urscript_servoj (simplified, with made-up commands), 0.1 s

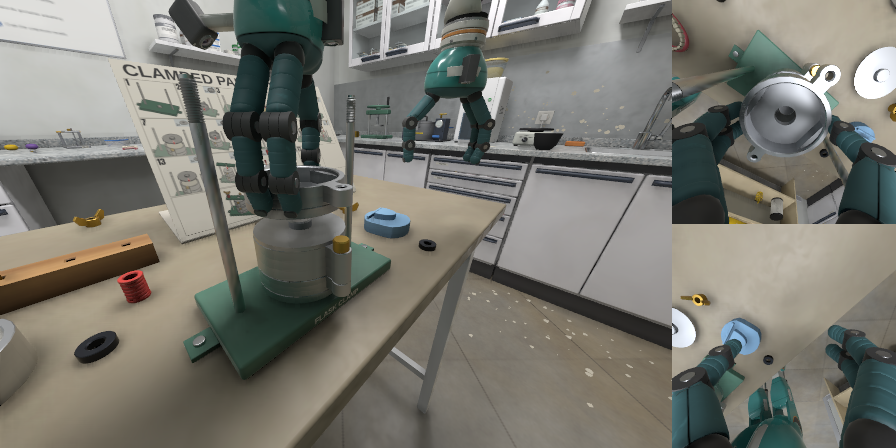R joints 92 99 -75 106 -77 84 -31, 435 -419 126, 1 0 -100, -51 -86 0, 95, tips 0 -57 145, 12 56 147, -12 56 147. L joints 122 20 -83 89 -75 81 52, 381 -127 127, 1 0 -100, 76 -65 1, 86, tips 0 54 146, 12 -49 147, -12 -49 147. Torso joints 449. Base. Head -32 24. Camera 184 -49 175, 78 -48 -41, -52 -85 0
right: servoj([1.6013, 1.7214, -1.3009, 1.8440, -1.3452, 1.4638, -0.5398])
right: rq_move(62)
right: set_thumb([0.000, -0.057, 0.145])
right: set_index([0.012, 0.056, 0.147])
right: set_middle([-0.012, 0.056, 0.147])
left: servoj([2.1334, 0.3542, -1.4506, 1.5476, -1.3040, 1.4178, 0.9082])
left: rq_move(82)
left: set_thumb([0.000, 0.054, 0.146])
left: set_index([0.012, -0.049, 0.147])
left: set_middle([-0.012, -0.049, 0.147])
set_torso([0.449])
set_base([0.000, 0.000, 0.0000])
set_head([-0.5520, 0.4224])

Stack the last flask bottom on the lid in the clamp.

right: rq_move(61)
right: set_index([0.012, 0.056, 0.146])
left: servoj([2.1240, 0.3521, -1.4573, 1.5529, -1.3122, 1.4098, 0.9095])
left: rq_move(113)
left: set_thumb([0.000, 0.024, 0.143])
left: set_index([0.012, -0.025, 0.145])
left: set_middle([-0.012, -0.024, 0.145])
